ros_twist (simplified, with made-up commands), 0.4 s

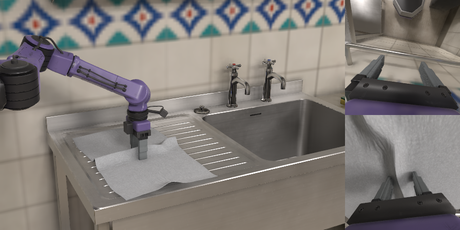R 303 -637 13, 0 0 -100, -100 -4 0, 52. L 552 -4 351, 0 0 -100, 0 100 0, 94. Camera -1068 -110 683, 85 -40 -34, -43 -90 0

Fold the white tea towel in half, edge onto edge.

right_twist: {linear: {x: 0.001, y: 0.000, z: 0.000}, angular: {x: 0.00, y: 0.00, z: 0.00}}
right_gripper: {position: 0.038}
left_twist: {linear: {x: 0.000, y: 0.000, z: 0.000}, angular: {x: 0.00, y: 0.00, z: 0.00}}
left_gripper: {position: 0.094}
